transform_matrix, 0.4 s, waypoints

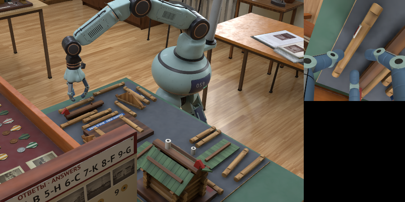R -148 -637 74, 0 0 -100, 100 5 0, 40, tips 0 -28 146, 24 14 147, -24 14 147. Base. Camera 1205 -1325 965, -65 55 -53, 64 77 2
matrix: -0.053 0.999 -0.002 -0.148 0.999 0.053 0.000 -0.637 0.000 -0.002 -1.000 0.074; gripper: 0.040; thumb: 0.000 -0.028 0.146; index: 0.024 0.014 0.147; middle: -0.024 0.014 0.147
base: 0.000 0.000 0.000

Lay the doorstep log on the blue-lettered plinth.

matrix: -0.053 0.999 -0.010 -0.148 0.999 0.053 0.002 -0.637 0.003 -0.010 -1.000 0.025; thumb: 0.000 -0.029 0.146
